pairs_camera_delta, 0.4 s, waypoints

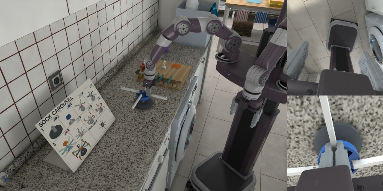R 35 -12 1488, -1 80 60, -39 55 -74, 8. L 441 99 1031, 0 80 59, -60 -48 64, 94. Base. Camera 971, 0 -80 -59

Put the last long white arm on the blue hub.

R: position x=+1 y=+1 z=+1 rotation rx=+0.0 ry=+0.1 rz=-0.1 grip=+15 | L: position x=+0 y=+0 z=+0 | base forward=+0 left=+0 turn_left=+0.0
